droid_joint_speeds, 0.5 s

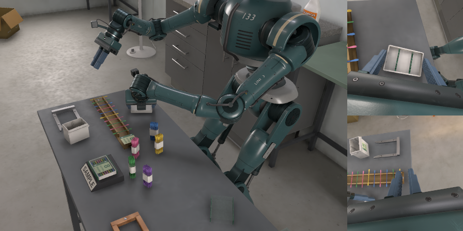R joints 44 45 -31 106 -134 82 26, 575 -271 147, 63 10 -77, 15 -99 -1, 15. L joints 55 6 -58 68 -97 81 -65, 464 -95 25, -26 -58 -77, -91 40 0, 82. Torso joints 349. Base. Camera 920 930 734, -42 -71 -56, -87 49 3

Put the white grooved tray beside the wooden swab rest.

[-0.10, -0.38, -0.31, -0.12, -0.58, -0.05, 0.43, 0.86, 0.01, 0.00, 0.00, 0.01, 0.00, 0.00, 0.01, 0.16, 0.000, 0.000, 0.000, 0.000]
